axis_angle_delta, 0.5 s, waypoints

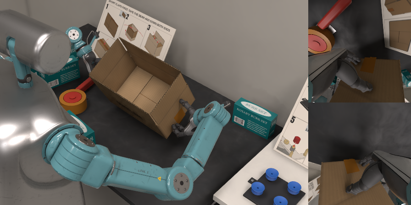R 576 -78 925, 14 98 -11, -26 -7 -96, 83, tips 17 -2 124, 21 95 125, 4 97 124. L 530 257 926, 39 -91 -11, 26 -1 97, 81, tips 16 1 124, 21 -95 126, 5 -94 125. Base. Camera -268 -963 1984, 49 60 -64, 77 -64 0

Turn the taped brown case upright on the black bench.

right position: -0.5 1.6 -3.1; rotation: -0.25 0.95 -0.16 26.3; gripper: 8.2; thumb: -0.2 0.1 0.0; index: 0.0 0.0 0.0; middle: 0.0 -0.1 0.1
left position: -0.2 0.5 -3.1; rotation: -0.01 0.99 0.15 26.6; gripper: 8.2; thumb: -0.1 0.1 0.0; index: 0.0 0.0 0.0; middle: -0.1 -0.1 0.0
base: 0.0 0.0 0.0
